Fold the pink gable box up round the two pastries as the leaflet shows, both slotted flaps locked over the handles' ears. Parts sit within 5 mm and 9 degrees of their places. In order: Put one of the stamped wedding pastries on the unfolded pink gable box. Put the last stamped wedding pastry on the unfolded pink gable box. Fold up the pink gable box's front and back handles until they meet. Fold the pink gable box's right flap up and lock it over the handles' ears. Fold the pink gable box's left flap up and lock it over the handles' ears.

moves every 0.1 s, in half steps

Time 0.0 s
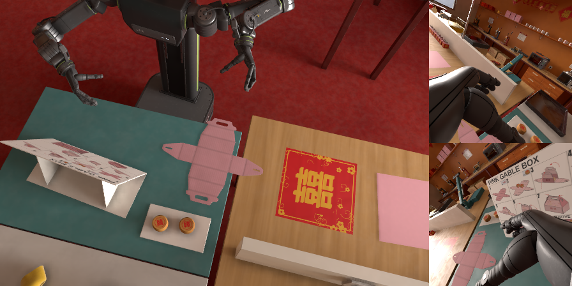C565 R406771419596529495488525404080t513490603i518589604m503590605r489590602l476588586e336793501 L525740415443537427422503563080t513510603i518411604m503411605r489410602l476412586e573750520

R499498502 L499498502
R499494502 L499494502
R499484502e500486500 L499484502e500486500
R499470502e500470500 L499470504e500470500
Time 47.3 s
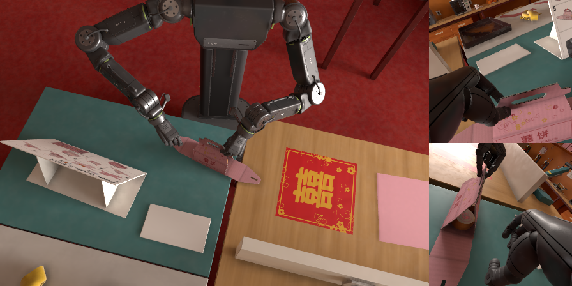C565 R474809391512599500566492425023t513514591i513564592m505536563r492534556l482533550e400752458 L520806380459590513529500596000t513468604i515457605m505462553r491465547l482465543e604790439

R480526513494488503500
R479526511494490503500
R479526511494490503500 L500500502
R478526513494490503500 L500502502
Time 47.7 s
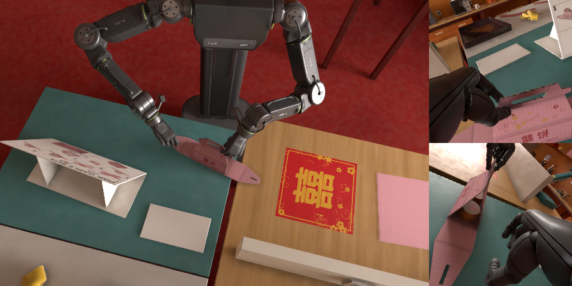C565 R470814392511599497571490430023t513514591i513564592m505536563r492534556l482533550e399752460 L520806380459590513529500596000t513468604i515457605m505462553r491465547l482465543e604790439

R478526513494488503500
R480526513492488503500
R481526511492488503500 L502500502t505487495r500499500
R483522510494490503500
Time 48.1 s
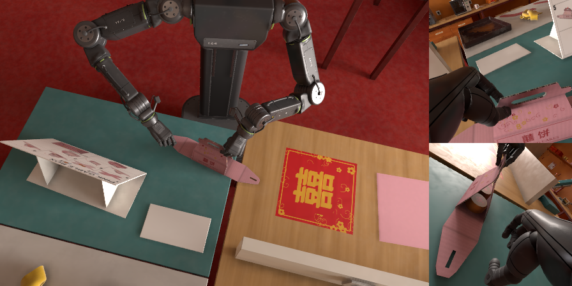C565 R466819394510599494576488436023t513514591i513564592m505536563r492534556l482533550e398751463 L520807380459590513529500596000t513468604i515457605m505462553r491465547l482465543e604790439

R485516508 L502502502
R491508505498496500500
hold
hold
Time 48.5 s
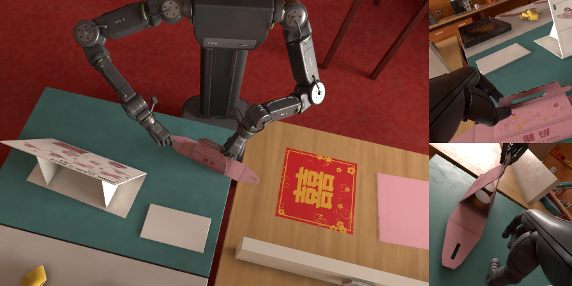C565 R464820395510599493577488438023t513514591i513564592m505536563r492534556l482533550e398750463 L521807380459590513529500596000t514468604i515457605m505462553r491464547l482465542e604790439

R502500502
hold
hold
R502498502
R504498501
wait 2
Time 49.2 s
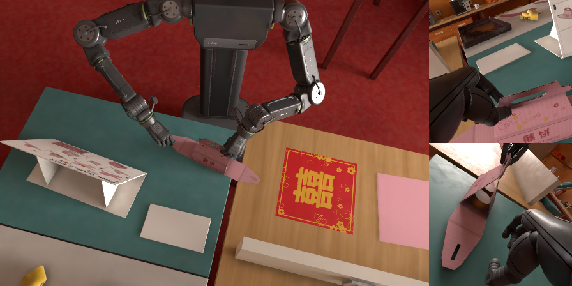C565 R465821395510599493578488438023t513514591i513564592m505536563r492534556l482533550e398751463 L521807380459590513529500596000t514468604i515457605m505462553r491464547l482465542e604790439

hold
R503510520500510500500 L500500502496502501500t505488496i501510496
R503522538500518500500 L503504504494502503500t505489496i501508497
R503542550500524500500 L503508504490504503500t504490496i501507497
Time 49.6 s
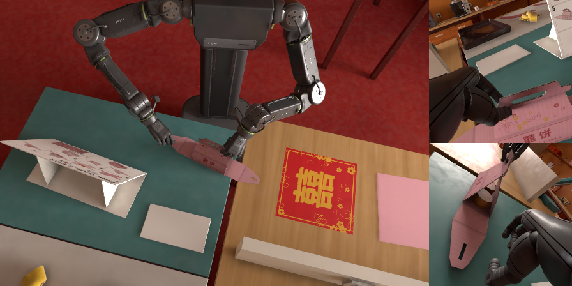C565 R465823398509599493573488433023t513514591i513564592m505536563r492534556l482533550e398751465 L521807380459590511530502595000t514469604i514457605m505462553r491464547l482465542e605790440

R503556550500522500500 L503512506487504506500t504488496i501508497
R503564534500516500500 L503516504483506508500t504486495i502509496
R504564518 L503520506479506509500t504485494i502511495e520508527
R503550506e511528492 L503522506479506509500t503485494i502513494
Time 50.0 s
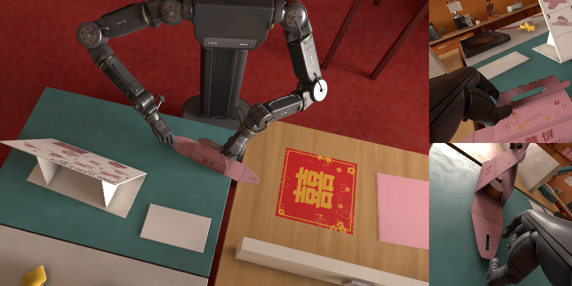C565 R465834403509599492567488427023t513514591i513564592m505536563r492534556l482533550e398755468 L521809381455589503533514593000t516467603i514456605m505462553r491464547l482465542e608791443

R502536502 L501524506479506509500t502485494i503516493
R500518500 L501524506483506506500i502518491
L499526508487506506500t499487495i500520490
L501524506492504503500t499489496i504519491
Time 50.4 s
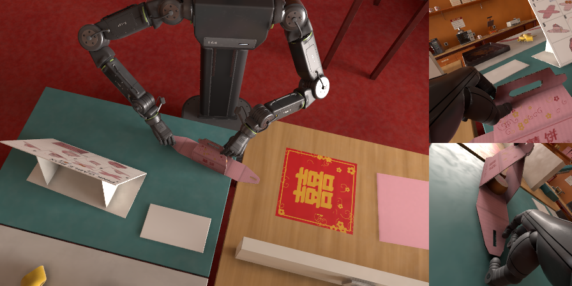C565 R466837404509599492567488427022t513515590i513564592m505536563r492534556l482533550e399757467 L521810381451587496535524591000t518465602i514454605m505462552r491464547l482465542e610792448

L501526504t497488495i503518491
hold
Rt501499501
hold
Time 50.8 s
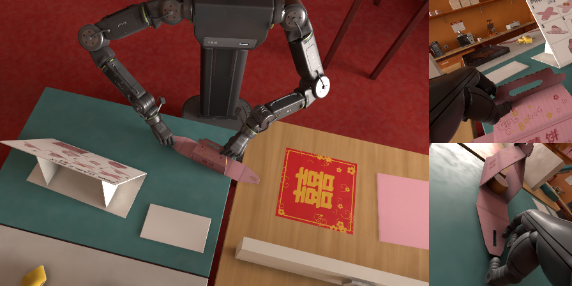C565 R465837404509599492567488427022t513515590i513564592m505536563r492534556l482533550e399757467 L521811381450586494536527590000t518463602i516452606m505462552r491464547l482465542e611792448

Rt501498501
hold
hold
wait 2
L501524504
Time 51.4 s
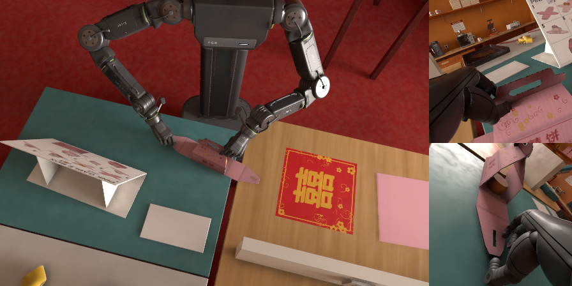C565 R465837404508599492567488427022t513515590i513564592m505536563r492534556l482533550e399757467 L521811381450586494536527590000t518463602i516452606m505462552r491464547l482465542e611792448

L501526504
Rt501498501 L501528504
hold
L499522504506500497500
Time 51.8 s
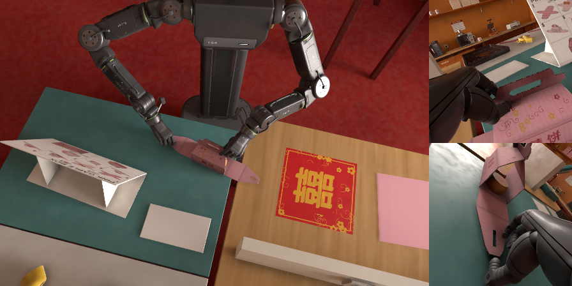C565 R466837404508599492567488427022t513515590i513564592m505536563r492534556l482533550e399757467 L521812381450586494535526590000t519463602i516451606m505462553r491464547l482465542e611793449

Rt501498502 L498516502507500495500
L498510500509500495500
L498506500509500495500
L498504500
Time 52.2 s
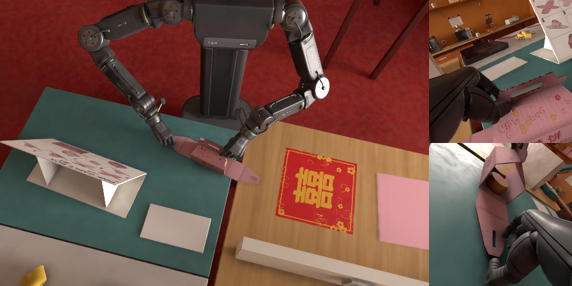C565 R466837403508599492567488427023t513514591i513564592m505536563r492534556l482533550e399757467 L521813381452588498536522591000t518464602i516451606m505462552r491464547l482465542e610792447

L498504502506500497500
hold
R500504502 Li501520492
hold
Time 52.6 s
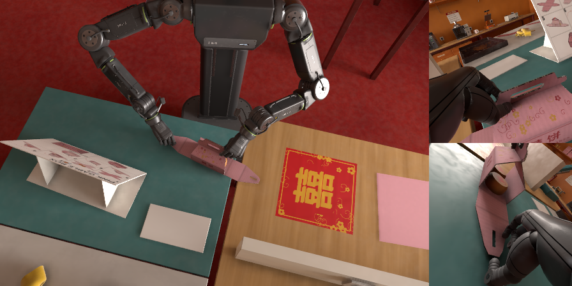C565 R466837403508599492567488427023t513514591i513564592m505536563r492534556l482533550e399757467 L521812381453588500536519591000t518464602i515452606m505462552r491464547l482465542e610792446

Rt500498501
hold
R502502500
R504502499
R508502497
R510502497t501499501
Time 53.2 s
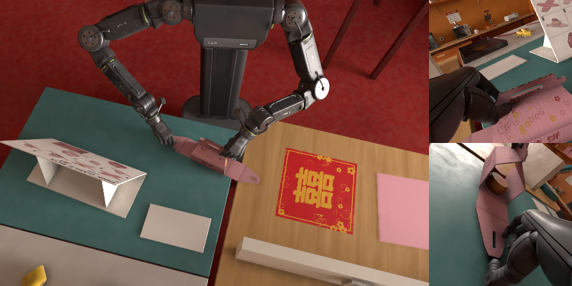C565 R466837403508599492567488427024t513514591i513564592m505536563r492534556l482533550e399758466 L521812381453588500536519591000t517465602i514452606m505462552r491464547l482465542e610792446

R512500496
R512500496
R510496497t502500500
R506490499t502501500
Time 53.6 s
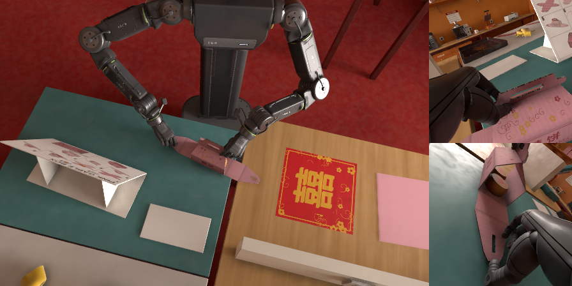C565 R467836403508599492567488427024t513513591i513564592m505536563r492534556l482533550e400759466 L521812381453588500536519591000t517465602i514452606m505462552r491464547l482465542e610792446

R504478499
R504468499
R504474499t501502499
R504488499t501503499
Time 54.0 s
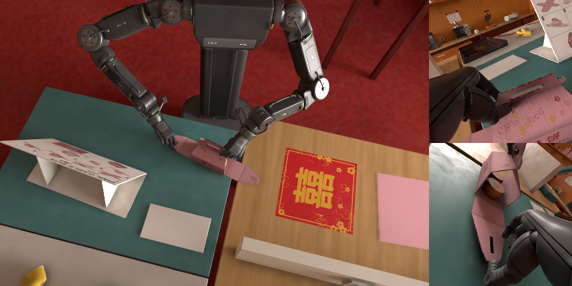C565 R468833402509599492567488427024t514513591i513564592m505536563r492534556l482533550e399757466 L521812381453588500536519591000t517465602i514452606m505462552r491464547l482465542e610792446

R502506502
R500518502t501503499
R498518502 L500508500508500497500
R495510505t502503499 L500506498515500492500
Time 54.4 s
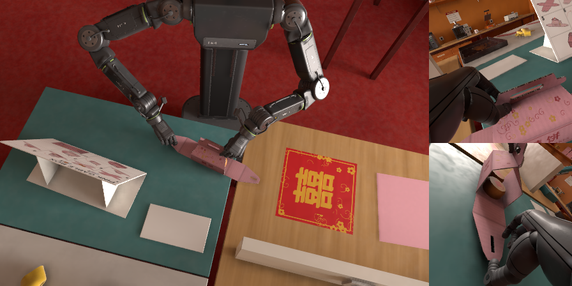C565 R467834403509599492567488427024t514513591i513564592m505536563r492534556l482533550e399758466 L521812381453588500536519591000t517465602i514452606m505462552r491464547l482465542e610792446

R493504505 L500504498523500489500
R493502505 L500504498528500486500
R495506505 L500504498530500486500t499487494i503518492
R498508502t499499501 L498502498528500486500
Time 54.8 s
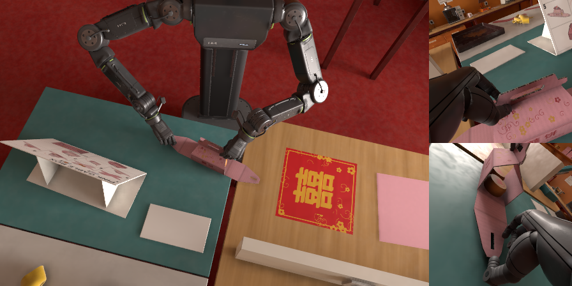C565 R466836403509599492567488427021t515516590i513564592m505536563r492534556l482533550e399757467 L521812380459590514537502593000t516466603i514454606m505462552r491464547l482465542e607789440

R500508502t498499501 Lt500484493i503516493
L500504502509500495500
Rt499499500
Rt499499500
